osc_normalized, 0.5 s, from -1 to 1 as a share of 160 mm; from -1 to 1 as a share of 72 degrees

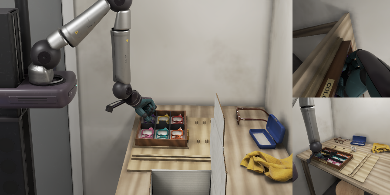R 466 124 20, 59 -4 -80, 6 100 0, 9, tips 17 30 107, 18 62 108, 7 45 66, -10 42 59, -21 41 53. Base. Camera 469 -1728 731, -1 95 -31, 100 1 -1

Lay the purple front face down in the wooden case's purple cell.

[0.000, 0.000, 0.000, 0.000, 0.000, 0.000, 0.64, 0.003, -0.039, 0.008, -0.009, 0.065, 0.013, 0.000, -0.003, 0.007, 0.001, -0.005, 0.014, -0.002, 0.000, 0.000, 0.000, 0.000, 0.000]
